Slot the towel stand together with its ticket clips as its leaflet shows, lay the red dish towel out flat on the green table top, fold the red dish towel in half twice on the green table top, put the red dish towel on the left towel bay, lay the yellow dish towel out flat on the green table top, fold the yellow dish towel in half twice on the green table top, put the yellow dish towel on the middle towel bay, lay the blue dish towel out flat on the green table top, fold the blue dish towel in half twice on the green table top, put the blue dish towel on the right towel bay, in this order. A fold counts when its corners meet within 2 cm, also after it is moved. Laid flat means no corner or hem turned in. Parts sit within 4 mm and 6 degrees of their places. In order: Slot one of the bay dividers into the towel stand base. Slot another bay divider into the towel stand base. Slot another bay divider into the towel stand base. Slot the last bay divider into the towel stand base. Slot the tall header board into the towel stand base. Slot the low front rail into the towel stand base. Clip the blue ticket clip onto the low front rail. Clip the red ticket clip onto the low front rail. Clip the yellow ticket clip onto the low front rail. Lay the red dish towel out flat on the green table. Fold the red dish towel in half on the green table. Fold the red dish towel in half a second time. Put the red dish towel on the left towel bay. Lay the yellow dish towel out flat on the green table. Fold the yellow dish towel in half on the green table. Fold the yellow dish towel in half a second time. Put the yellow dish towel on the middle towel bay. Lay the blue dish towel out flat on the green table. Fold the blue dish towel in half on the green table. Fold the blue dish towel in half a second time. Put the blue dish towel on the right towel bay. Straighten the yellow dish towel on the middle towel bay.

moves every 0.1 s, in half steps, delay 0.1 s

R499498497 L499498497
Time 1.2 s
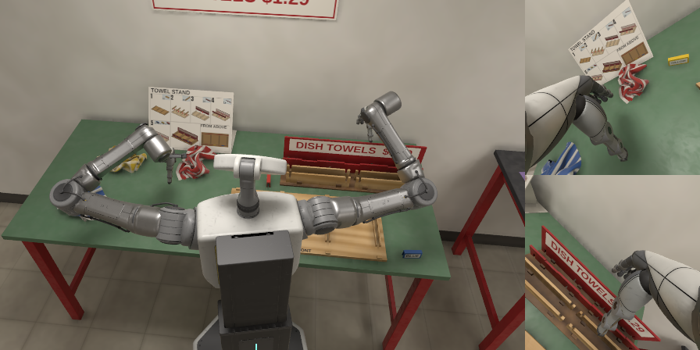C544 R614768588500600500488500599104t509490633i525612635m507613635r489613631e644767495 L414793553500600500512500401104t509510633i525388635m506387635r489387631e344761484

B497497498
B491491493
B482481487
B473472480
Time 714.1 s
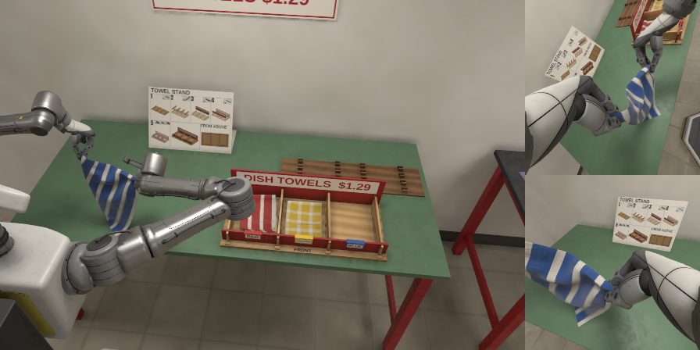C544 R388780522448585491511516598000t517541635i524555636m508553636r489551631e486723449 L343751529480596479434471430000t517460634i525448635m507449635r489453560e251710499

R502468492486496480500t504534484 L484500491495482501500t504467485
R501468491486494480500t504534484e477446524 L483502490495480501500t504467485
R499468490486494480500t504534484e474448525 L485502489495480501500t504467485
R499468490486494480500t504534484 L485502489495482501500t504468485
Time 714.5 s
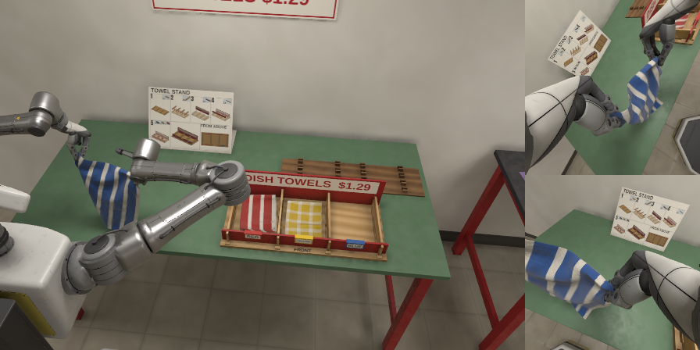C544 R390774520461590481510524596000t517541635i524555636m508553636r489551631e482712454 L340752527483594472445467423000t517460634i525448635m507449635r489453560e249710498

R501468489488494481500t504534484 L484502488494482503500t504468485
R501466489488494481500t504534484 L485504487494480503500t504468485
R499466486487492483500t504534484 L486504485495480501500t504468485
R497464485486488485500t504534484 L484504484495480501500t504468485
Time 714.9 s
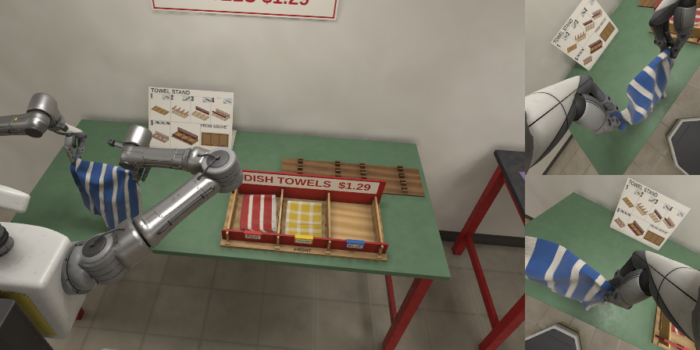C544 R391767517475592471510532594000t517541635i524555636m508553636r489551631e476703457 L337753525486593465457463418000t517460634i525448635m507449635r489453560e248709497

R498462483486486488500t504534484 L483504481494478503500t504468485
R498462483488484489500t504534484 L484504479494478503500t504468485
R498464483488486489500t504534484 L487504479493480500500t504468485
R498466483490488490500t504534484 L489504480495482501500t504468485
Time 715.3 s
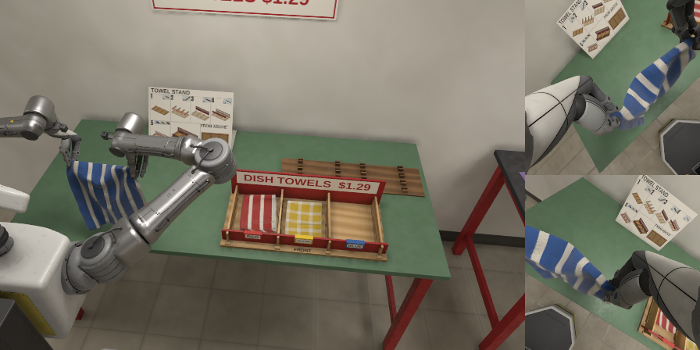C544 R391760514487591460503540591000t517541635i524555636m508553636r489551631e472696459 L334754521491591459471458414000t517460634i525448635m507449635r489453560e245708496

R497474485492490491500t504534484 L490504485495484501500t504468485
R497482489494492494500t504534484 L493502489496490502500t504468485
R499490495t504534484 L496500491497496501500t504468485
R500494496498498499500t504534484 L500498496500498500500t504468485
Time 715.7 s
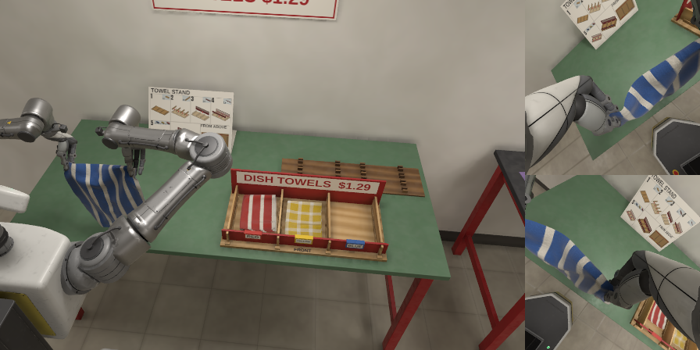C544 R391755511495589455499545589000t517541635i524555636m508553636r489551631e469692461 L332755518494589455480455413000t517460634i525448635m507449635r489453560e244708495

Rt504534484 Lt504468485
Rt504534484 Lt504468485
Rt504534484 Lt504468485
Rt504534484 Lt504468485
